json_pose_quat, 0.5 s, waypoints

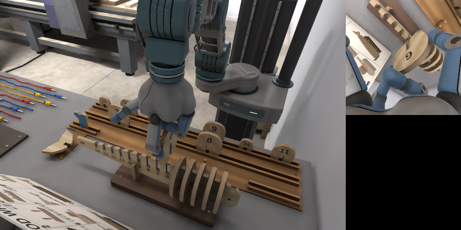R 650 -38 229, 0 0 -100, -9 100 0, 84, tips 0 -126 136, 71 0 158, 0 -23 98, -31 0 160. Base. Camera 950 130 578, -69 -35 -63, -47 88 3
{"arm": {"position": [0.650, -0.038, 0.229], "rotation": [0.000, -0.046, 0.999, -0.002], "gripper": 0.084, "thumb": [0.000, -0.126, 0.136], "index": [0.071, 0.000, 0.158], "middle": [0.000, -0.023, 0.098], "ring": [-0.031, 0.000, 0.160]}, "base": [0.000, 0.000, 0.000]}

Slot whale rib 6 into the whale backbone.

{"arm": {"position": [0.650, -0.038, 0.176], "rotation": [0.005, -0.046, 0.999, 0.001], "index": [0.053, 0.000, 0.159], "middle": [0.000, -0.024, 0.099], "ring": [-0.015, 0.000, 0.154]}}
